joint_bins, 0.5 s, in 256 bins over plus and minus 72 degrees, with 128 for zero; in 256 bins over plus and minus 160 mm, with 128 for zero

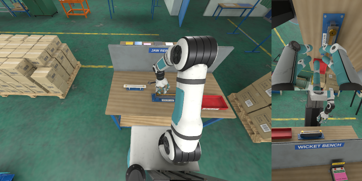R joints -4 33 111 -23 50 75, 513 -42 213, -17 -31 -94, 60 -79 15, 37, tips 0 -32 146, 23 -7 145, 14 19 145, -14 19 145, -23 -8 145. Torso joints 869. Base. Camera 14 189 944, 56 1 -83, 3 -100 0

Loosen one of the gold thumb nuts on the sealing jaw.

133 129 125 146 120 206 68 128 130 128 128 128 127 128 128 128 128 128 127 128 128 127 128 128 128 128
